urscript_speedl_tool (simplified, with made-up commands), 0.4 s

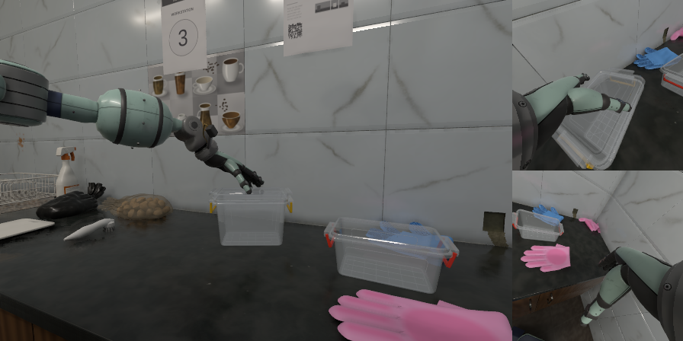R 131 -35 72, 0 100 0, 93 0 38, 96, tips 15 -12 123, 21 106 124, 4 106 125, -13 107 122. L -47 130 653, 25 95 -19, -63 1 -78, 96, tips 70 -28 115, 27 -143 97, 4 -153 102, -13 -133 102. Camera 1117, 0 9 100, 100 1 0

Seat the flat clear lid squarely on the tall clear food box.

right: speedl(in_tool([0.000, 0.000, 0.000, 0.00, 0.00, 0.00]), a=5)
right: rq_move(0)
right: set_thumb([0.000, 0.000, 0.000])
right: set_index([0.000, 0.000, 0.000])
right: set_middle([0.000, 0.000, 0.000])
right: set_ring([0.000, 0.000, 0.000])
left: speedl(in_tool([-0.003, -0.002, 0.016, 0.00, 0.00, 0.00]), a=5)
left: rq_move(15)
left: set_thumb([0.000, 0.000, 0.000])
left: set_index([0.000, 0.000, 0.000])
left: set_middle([0.000, 0.000, 0.000])
left: set_ring([0.000, 0.000, 0.000])
